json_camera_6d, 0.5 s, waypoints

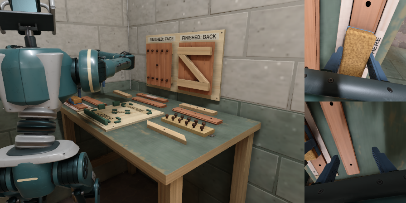R -369 -107 1380, 1 97 26, 75 -17 63, 72. L -506 -17 1326, 0 96 27, -76 17 -63, 51. Base. Camera 361, -1 -97 -26
{"right": {"position": [-0.369, -0.107, 1.380], "rotation": [-0.656, -0.190, 0.730, 0.755, -0.172, 0.633], "gripper": 0.072}, "left": {"position": [-0.506, -0.017, 1.326], "rotation": [0.654, 0.199, -0.729, -0.756, 0.175, -0.631], "gripper": 0.051}, "base": [0.000, 0.000, 0.000]}

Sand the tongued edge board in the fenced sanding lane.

{"right": {"position": [-0.369, -0.106, 1.380], "rotation": [-0.651, -0.185, 0.736, 0.759, -0.171, 0.628], "gripper": 0.072}, "left": {"position": [-0.531, -0.018, 1.355], "rotation": [0.655, 0.195, -0.730, -0.755, 0.174, -0.632], "gripper": 0.041}, "base": [0.000, 0.000, -0.001]}
